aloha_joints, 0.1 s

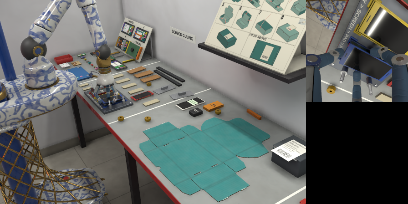R joints -10 39 -26 137 56 19 -67, 341 -72 42, -6 0 -100, 100 3 -6, 60, tips 0 -37 146, 33 19 146, -33 19 147. Torso joints 558. Base. Camera -137 -1538 808, 40 79 -47, 87 -48 -7
[-0.179, 0.687, -0.448, 2.384, 0.977, 0.323, -1.172, 0.42, 0.000, -0.037, 0.146, 0.033, 0.019, 0.146, -0.033, 0.019, 0.147, 0.558, 0.000, 0.000, 0.000]

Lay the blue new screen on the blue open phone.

[-0.173, 0.690, -0.441, 2.382, 0.982, 0.318, -1.177, 0.31, 0.000, -0.036, 0.146, 0.029, 0.017, 0.146, -0.029, 0.017, 0.146, 0.558, 0.000, 0.000, 0.000]
